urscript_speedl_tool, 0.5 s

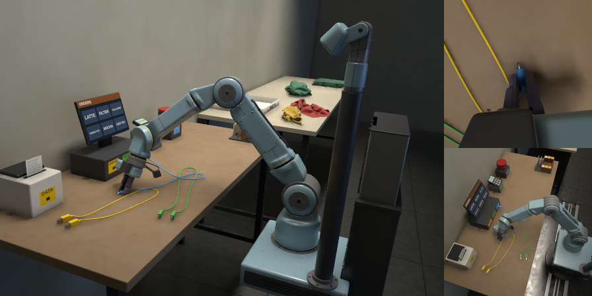R -296 568 1231, -31 90 -31, -71 0 70, 11. Base. Camera 583, 2 31 95, 100 -6 0

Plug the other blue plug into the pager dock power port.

speedl(in_tool([0.037, 0.001, -0.077, 0.00, 0.00, 0.00]), a=5)
rq_move(254)
set_base([0.000, 0.000, 0.000])
